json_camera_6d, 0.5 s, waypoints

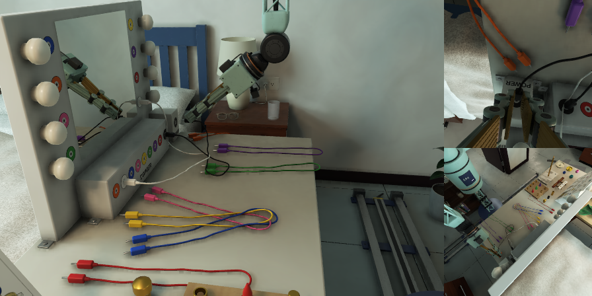R -94 -110 1206, -74 55 39, -18 40 -90, 12. Camera 479, -2 -91 -41
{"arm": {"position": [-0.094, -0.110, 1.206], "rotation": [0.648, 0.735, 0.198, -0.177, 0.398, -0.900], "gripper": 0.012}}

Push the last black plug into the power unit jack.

{"arm": {"position": [-0.099, -0.102, 1.211], "rotation": [0.649, 0.735, 0.196, -0.183, 0.401, -0.898], "gripper": 0.000}}
